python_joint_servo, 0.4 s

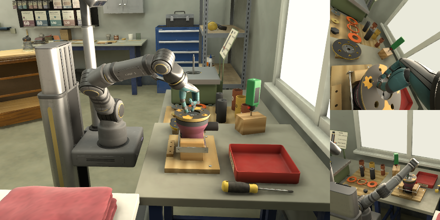R joints -80 -48 -85 74 -18 82 -54, 410 -242 170, 3 3 -100, 81 59 4, 5, tips 13 26 105, 13 52 106, 5 37 62. Torso joints 317. Base. Camera 397 -1211 521, -7 94 -34, 100 7 -2
arm.servo_j([-1.389, -0.843, -1.482, 1.284, -0.318, 1.426, -0.942])
arm.gripper.move(0.005)
arm.move_thumb(0.013, 0.026, 0.105)
arm.move_index(0.013, 0.052, 0.106)
arm.move_middle(0.005, 0.037, 0.062)
torso.move(0.317)
base.move(0.000, 0.000, 0.000)

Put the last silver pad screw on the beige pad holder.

arm.servo_j([-1.386, -0.844, -1.482, 1.291, -0.318, 1.421, -0.943])
arm.gripper.move(0.000)
arm.move_thumb(0.013, 0.032, 0.105)
arm.move_index(0.014, 0.045, 0.106)
